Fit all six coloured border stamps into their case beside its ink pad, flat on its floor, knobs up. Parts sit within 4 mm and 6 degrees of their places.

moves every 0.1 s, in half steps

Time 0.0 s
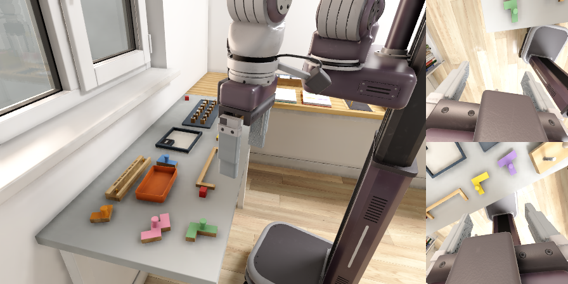C529 R525561497500600500552500585094e566448493 L514556339500600500552500586094e542443371

R503498501 L503498501
B505501505
B517503519
B532506535
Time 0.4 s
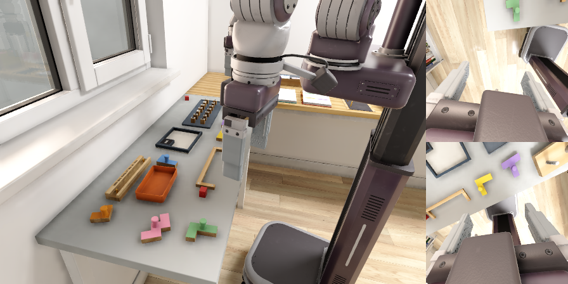C529 R520560495500600500549500587094e562448493 L515555336500600500548500588094e540443371

B543508546
B547509550
B543508547
B533506536
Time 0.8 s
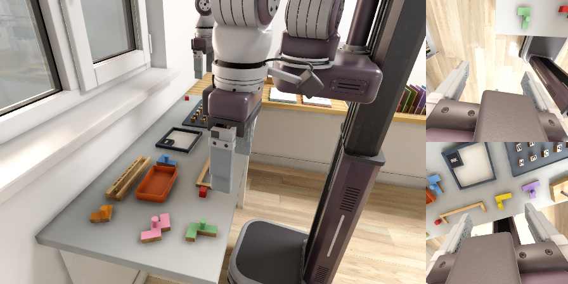C529 R491562488501600500536499593094e536448491 L509556331501600500535499594094e532443368

B517503520
hold
hold
hold
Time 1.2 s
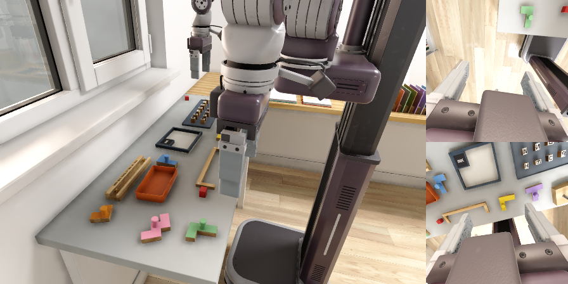C529 R490560486500600500534500594094e531447490 L512555329500600500533500594094e531443367

hold
hold
hold
hold
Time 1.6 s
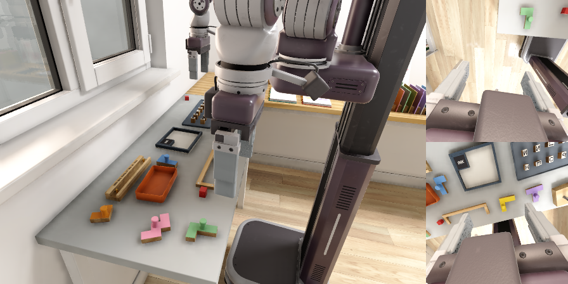C529 R488561486501600500534500594094e530448490 L510556329501600500533499594094e531443367

hold
hold
hold
R501504502 L501502502
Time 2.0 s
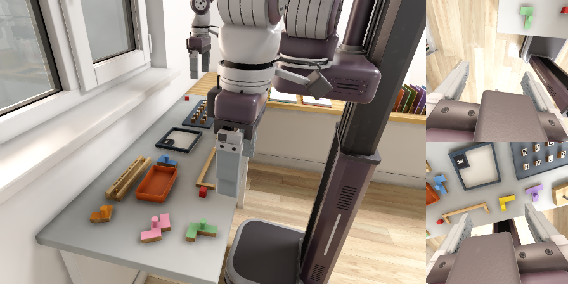C529 R489561486500600500534500594094e530448491 L511556329500600500533500594094e531443367

R501512502e500514500 L501512502e499514498
R501524502e502526499 L501524502e500528500
R501534502e500536500 L501534502e500538500
R503544501e497542499 L503542501e498542497
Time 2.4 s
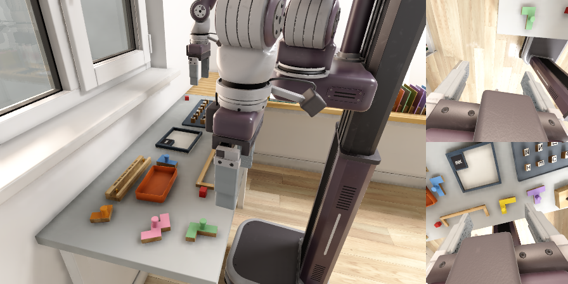C529 R489568486500600500534500594094e530453491 L510563329500600500533500594094e531448367

R503550501e494548499 L503548501e496546493
R501544502e497544499 L501544502e498544497
R501538502e500540500 L502538503e500542500
R503538501e500540500 L504536502e500540500
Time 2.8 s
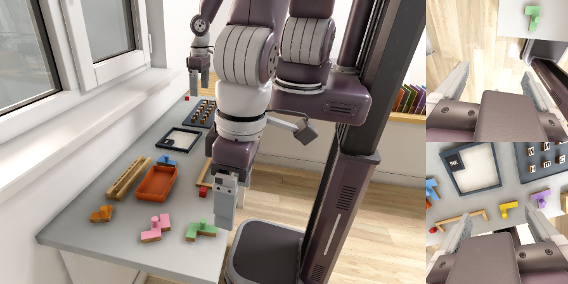C529 R489578486500600500534500594094e529463490 L510573329500600500533500594094e530458366

R503538501e500540500 L504538502e499542498
R501538502e500540500 L503538501e499542498
R501538502e500540500 L501538502e500542500
R503538501e502540499 L501538502e500542500
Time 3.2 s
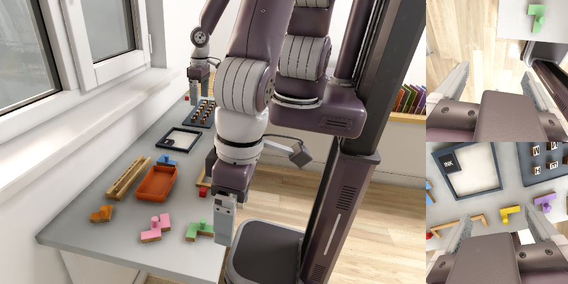C529 R489587486500600500534500594094e529472490 L510582329500600500533499594094e530467366

R503538501e502540499 L503538501e500542500
R503538501e500540500 L503538501e500542500
R502538503e500540500 L501538502e500540500
R501540502e500542500 L501538502e499540498
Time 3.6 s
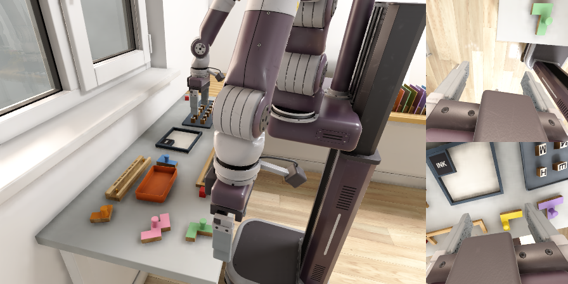C529 R489596487500600500534500594094e529481490 L510591329500600500533500594094e530477366

R503536501e502538499 L503534501e501538502
R503524501e507530500 L503524501e504532507
R501510502e506518501 L503510501e503518505
hold
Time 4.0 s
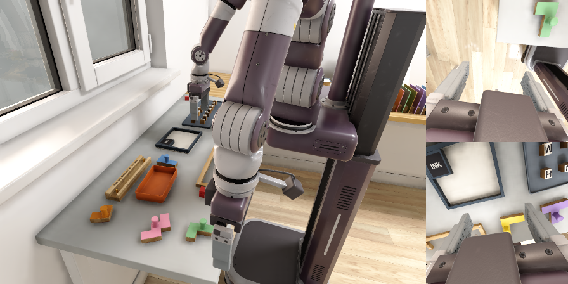C529 R489600486500600500534500594094e530488491 L510595329500600500533500594094e531483367

hold
L501500502
hold
R503500501500500500460 L501500502500500500460
